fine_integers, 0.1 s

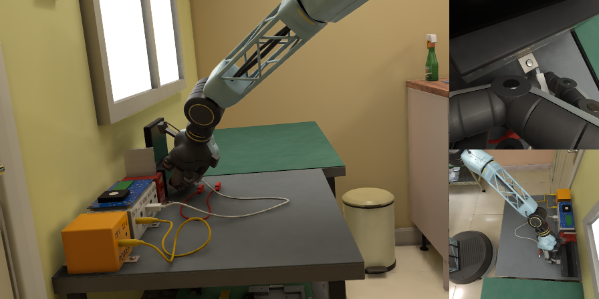R 851 -373 818, 16 -63 -76, -74 -59 33, 3, tips 0 7 162, 30 -53 59, 0 32 184, -30 -54 58. Camera 1006 782 1126, -22 -96 -20, -97 24 -10
85129,-37306,81799,23282,-9639,5570,251,0,656,16244,3034,-5290,5947,0,3237,18356,-3034,-5383,5766

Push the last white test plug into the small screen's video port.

85102,-37323,81768,23283,-9646,5569,2596,0,-1344,17344,3034,-5290,5847,0,3838,18156,-3034,-5383,5666
